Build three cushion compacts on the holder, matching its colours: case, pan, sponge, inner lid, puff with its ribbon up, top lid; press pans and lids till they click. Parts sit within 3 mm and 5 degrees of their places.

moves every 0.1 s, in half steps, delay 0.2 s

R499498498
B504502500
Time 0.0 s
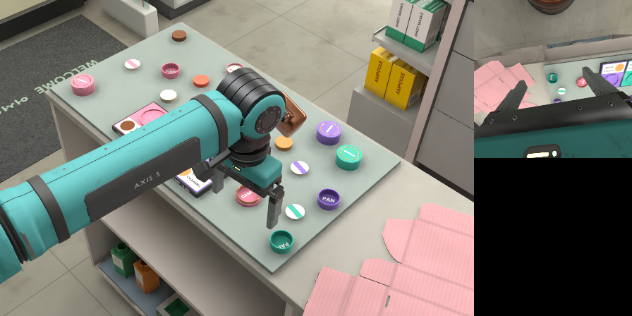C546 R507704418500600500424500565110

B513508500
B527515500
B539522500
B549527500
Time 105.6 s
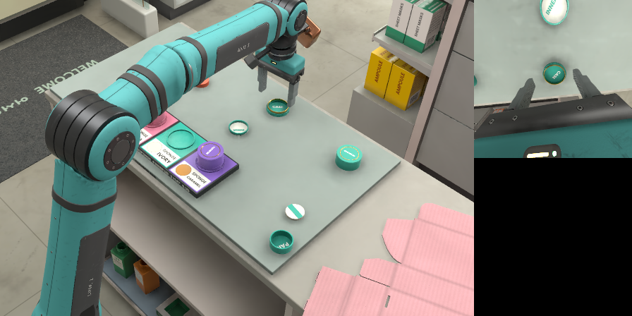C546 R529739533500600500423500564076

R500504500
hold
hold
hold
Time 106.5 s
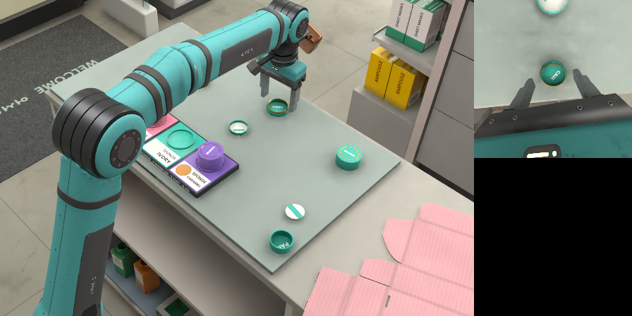C546 R531746536500600500423500564076

R499510498
hold
hold
R500498500500500500476
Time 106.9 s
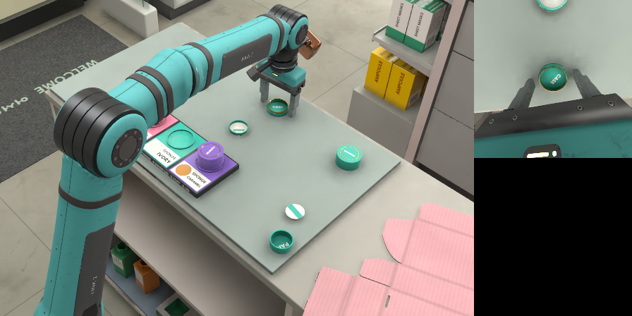C546 R531750536500600500423500564076

hold
hold
hold
hold
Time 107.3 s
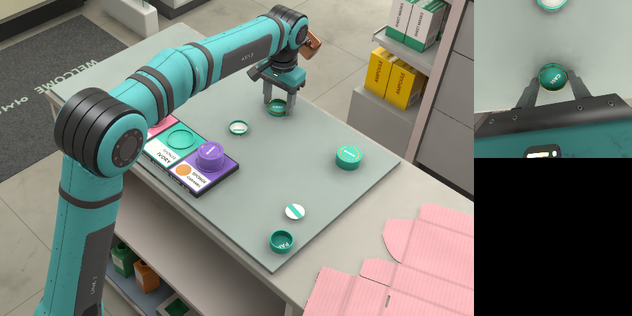C546 R531750536500600500423500564057

hold
R497486497
R495468497
R477450485
R446440470
R414444450
R388458438
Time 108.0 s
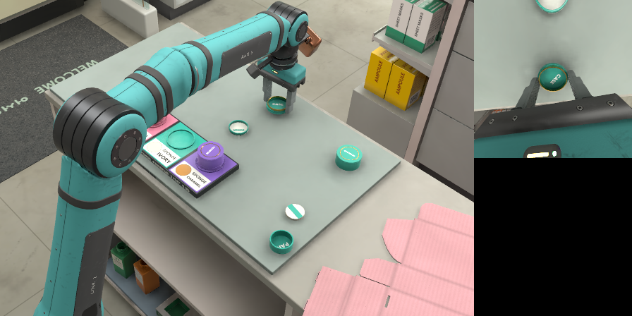C546 R531747536500600500423500564056

R376474429
R369488427
R368494426
R366496424
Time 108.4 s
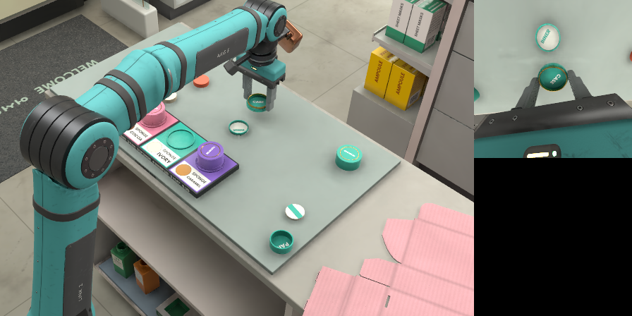C546 R516740527501600500423500564056

R366498424
R368500426
R376502429
R389504436
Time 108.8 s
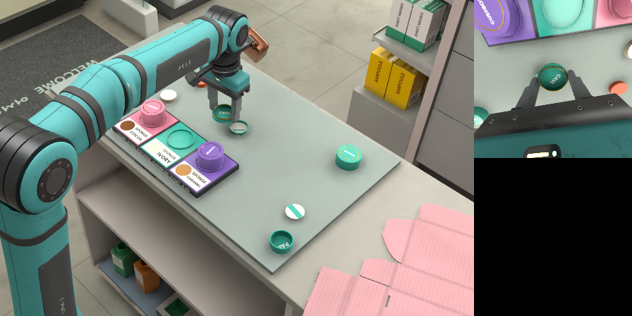C546 R495739516501600500423500564056

R412508448
R439512465
R464516478
R481518490
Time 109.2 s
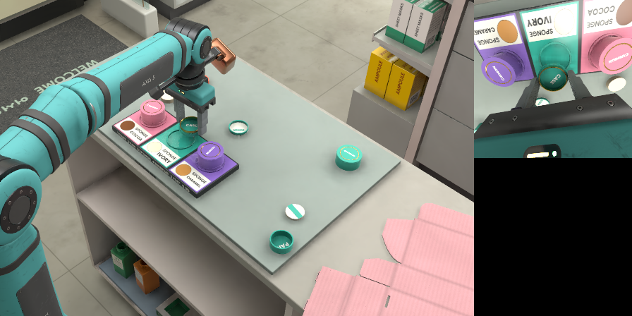C546 R479740507501600500423501564056

R492516494
hold
hold
hold
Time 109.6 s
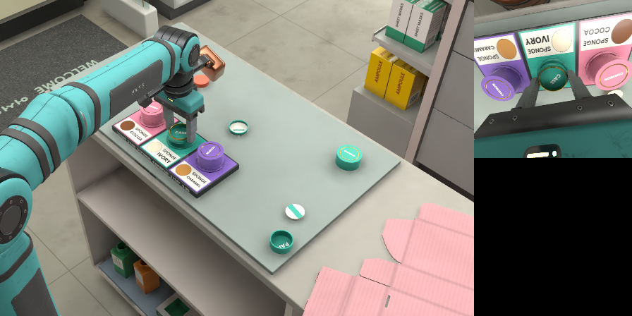C546 R473743504500600500423500564056

R499498498
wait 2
R499500498
R499504498
R499508498
R500510500
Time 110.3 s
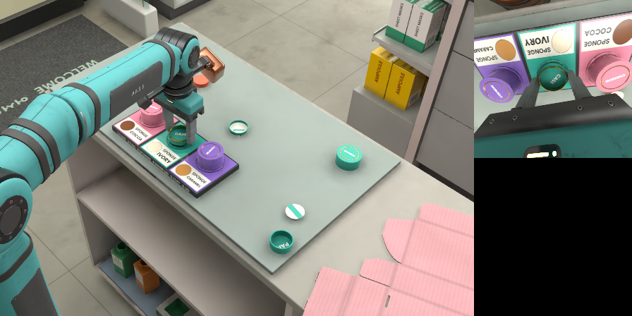C546 R473744504500600500423500564056

R502510499
hold
hold
R499500498
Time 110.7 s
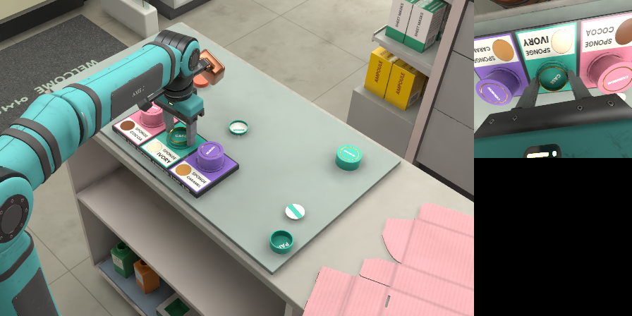C546 R473746504500600500423500564056

hold
hold
R499498498500500500510
hold
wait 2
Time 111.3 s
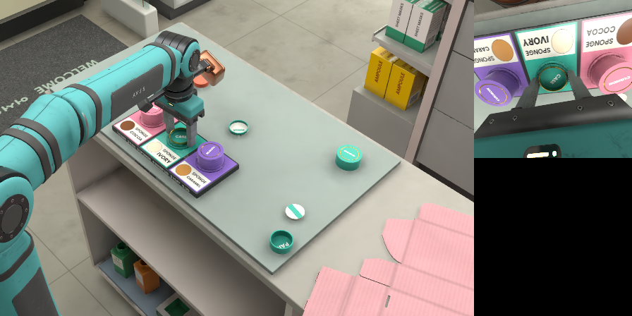C546 R473746504500600500423500564062

R500488497
R500470497
R507446489
R518424475
R536420449
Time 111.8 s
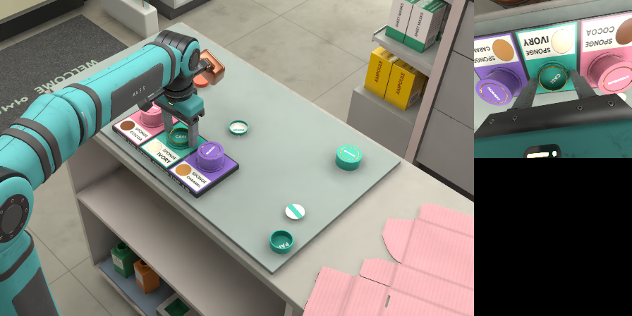C546 R473745504500600500423500564066

R557436421
R574458399
R585478387
R589490381
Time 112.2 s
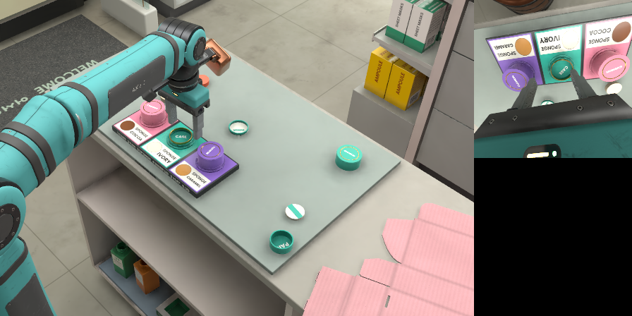C546 R476735500500600500423500564066

R588494381
R587498380
R589498379
R590498380
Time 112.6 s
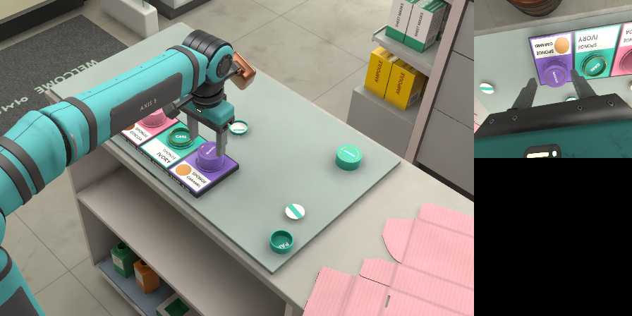C546 R491731481500600501423499564066

R590498380
R590500380
R589502379
R589506381
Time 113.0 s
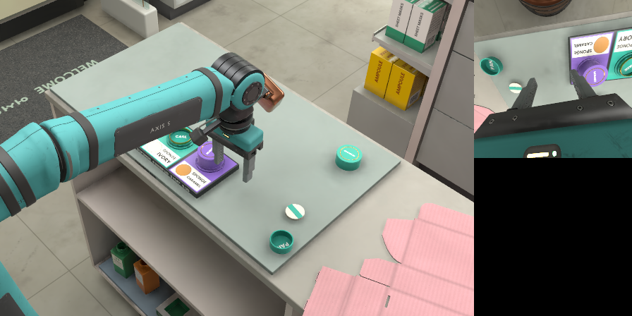C546 R505731462500600501423499564066

R587516383
R577530396
R563546413
R544552440
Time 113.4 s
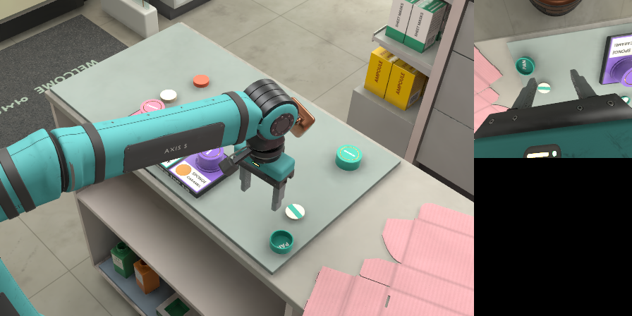C546 R518732444500600501423499564066

R525550464
R511538483
hold
hold
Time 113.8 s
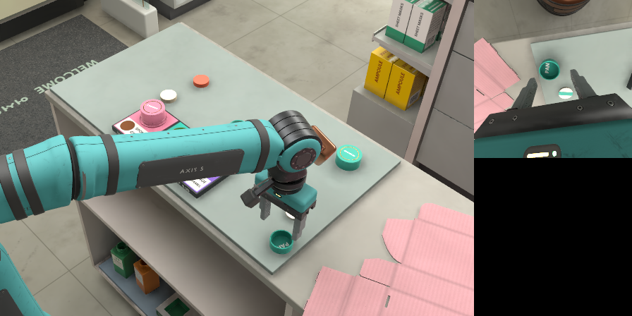C546 R527739433500600500423500564066

hold
hold
hold
hold
R499510498
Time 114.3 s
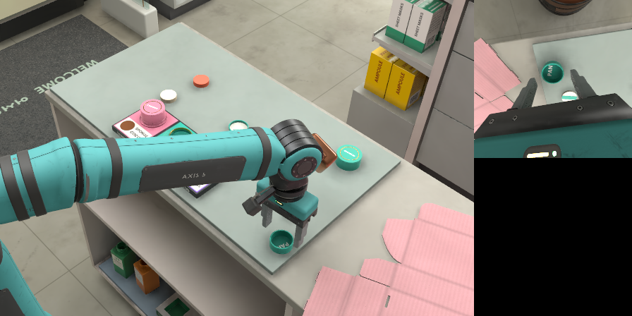C546 R528742432500600500423500564066

R500522497
R500530497
R499528498
R499520498
hold
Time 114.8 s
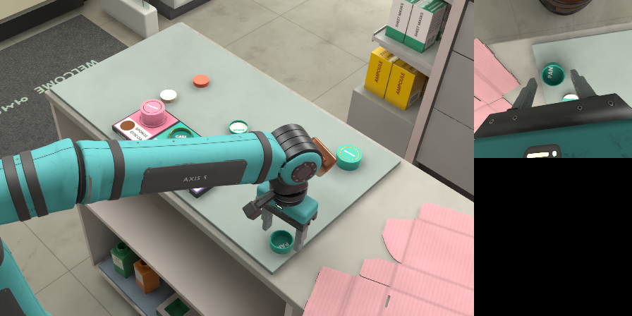C546 R528746432500600500423500564066

hold
hold
R497498500500500500475
hold
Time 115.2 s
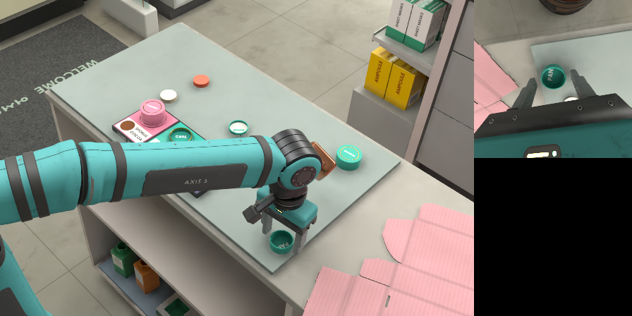C546 R528748432500600500423500564066

hold
hold
R497494500
R499478498
R496456501
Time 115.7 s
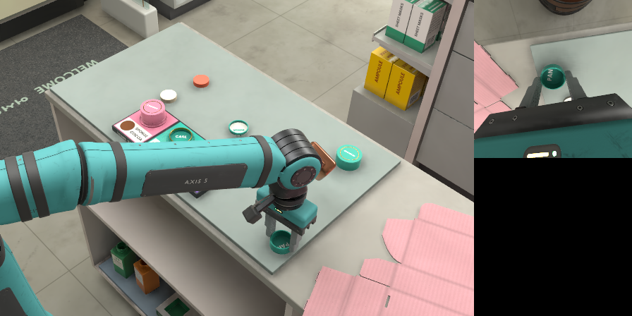C546 R528748432500600500423500564047

R491424511
R478404526
R457404552
R436422577
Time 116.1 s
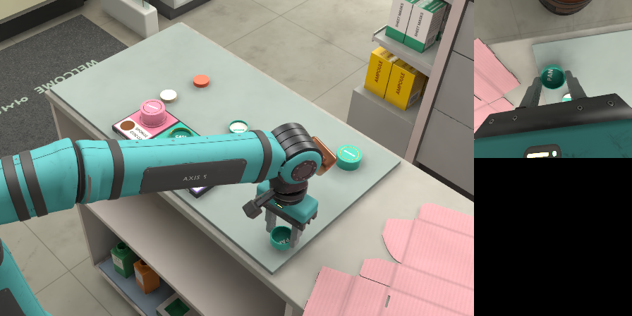C546 R528743433500600500423500564047

R422448600
R414470612
R407486617
R406494618
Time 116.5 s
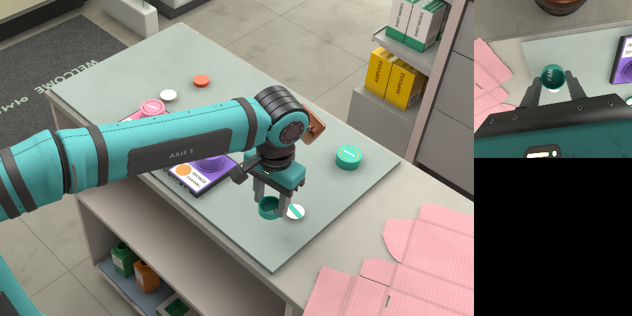C546 R520730442501600499423501564047

R406498618
R406498618
R406498618
R404500619
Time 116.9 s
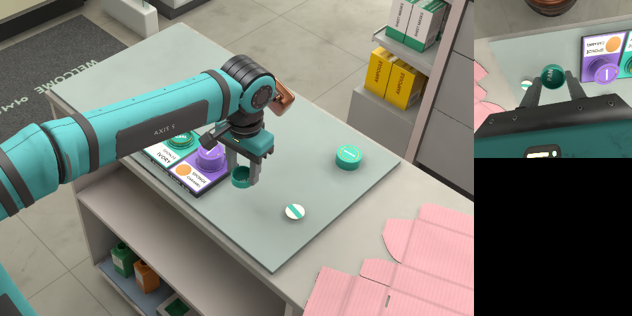C546 R506728461501600499423501564047

R406500618
R407502620
R409506618
R411514614
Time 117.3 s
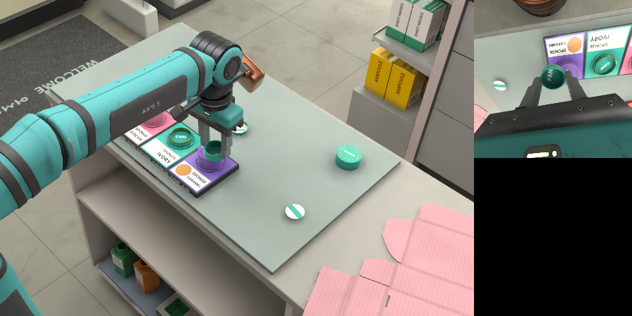C546 R492728479501600499423501564047

R422530600
R436540580
R459544550
R476542528
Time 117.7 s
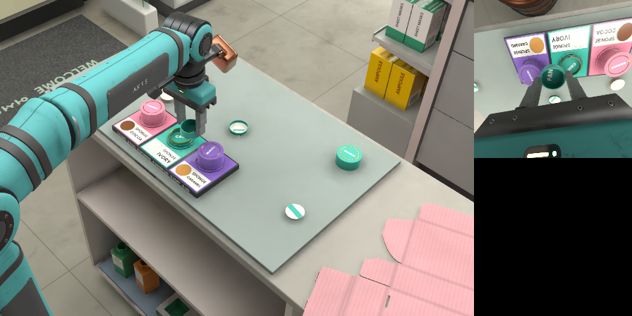C546 R478730497501600499423501564047

R489534512
R494526502
R499516498
hold
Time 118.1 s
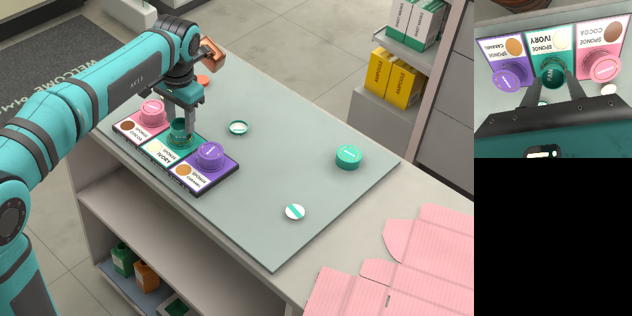C546 R473736503500600500423500564047

hold
hold
hold
R500502500
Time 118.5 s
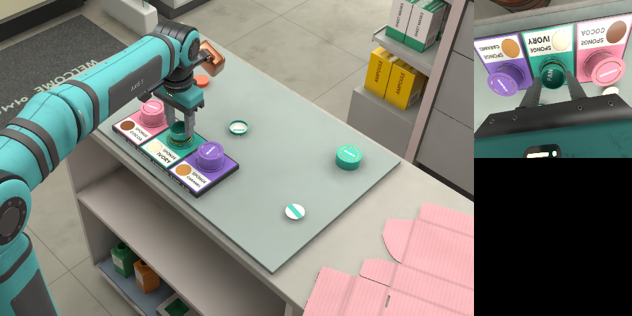C546 R473739504500600500423500564047

R500506500
R500512500
R499516498
R499516498
R499512498
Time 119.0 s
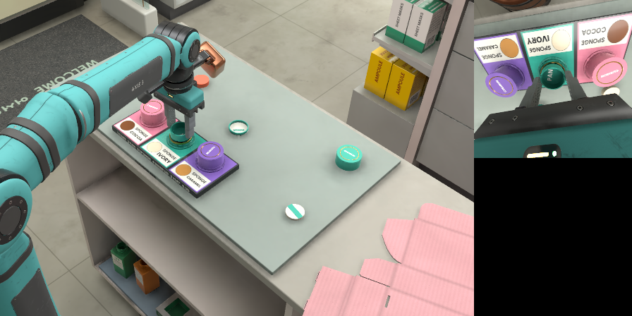C546 R473740504500600500423500564047

R499508498
R500504497500500500510
R500502497
hold
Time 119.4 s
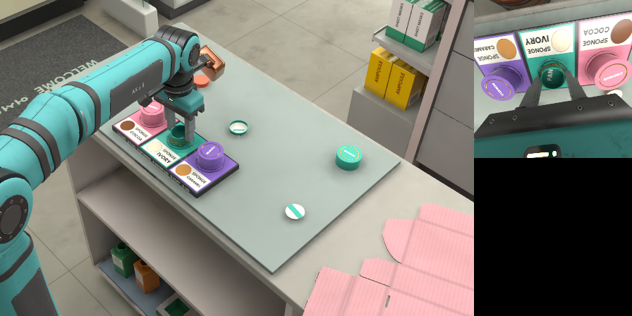C546 R473743504500600500423500564047

hold
R499496498
R499486498
R499474498
R499474498
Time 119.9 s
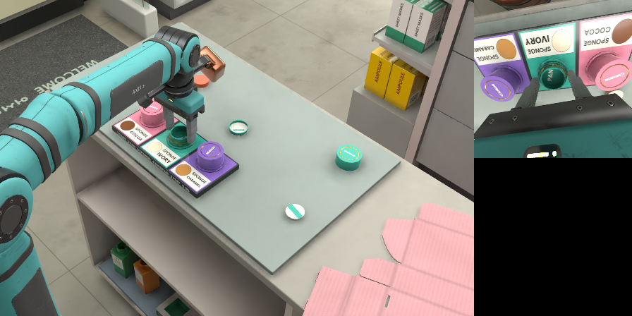C546 R473743504500600500423500564057

hold
hold
hold
R500496497500500500479
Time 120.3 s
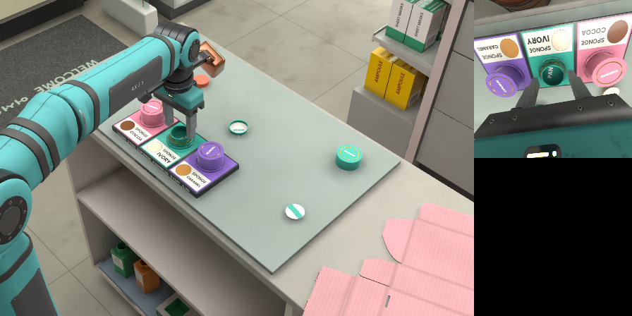C546 R473740504500600500423500564057

hold
hold
R499498498
R499500498
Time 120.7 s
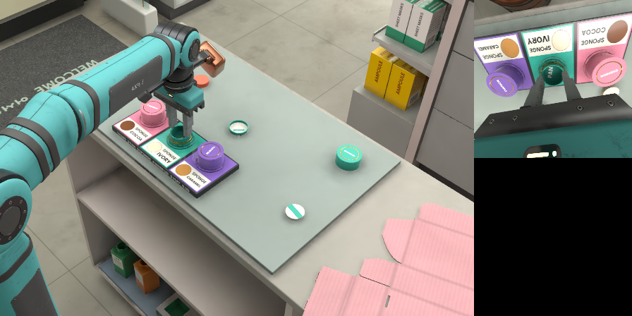C546 R473740504500600500423500564036

R499506498
R499514498
R499520498
R499524498
R500526497
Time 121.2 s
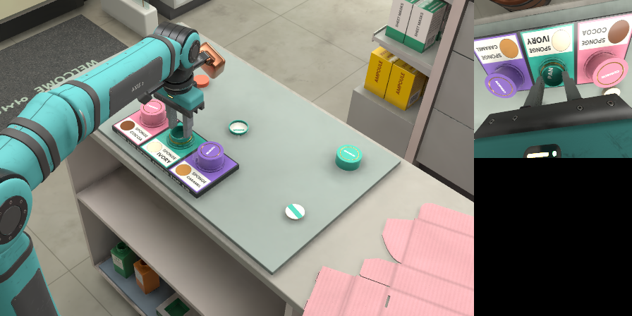C546 R473741504500600500423500564036

R500532497
hold
R499532498
hold
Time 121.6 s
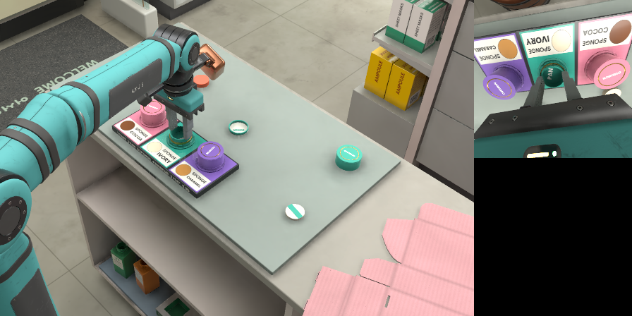C546 R473742504500600500423500564036

hold
R499510498
R499488498
R499468498
R497450503
R491436523
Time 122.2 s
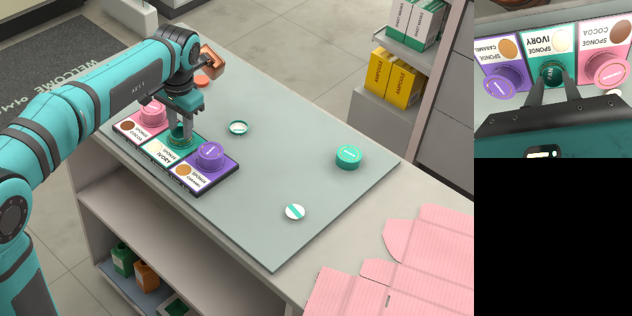C546 R473742504500600500423500564036

R483436554502500499523
R477452590
R469470615
R464486629
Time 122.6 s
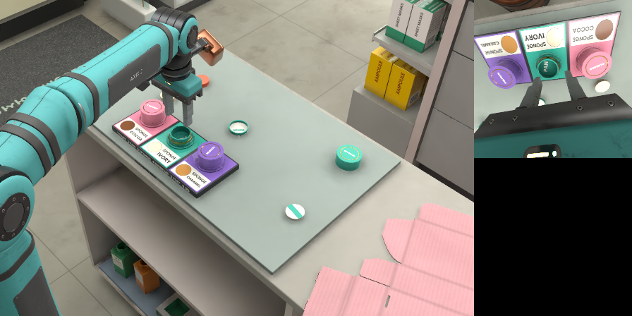C546 R472733508500600500423500564057

R462500636
R464518632
R466536622
R473554596
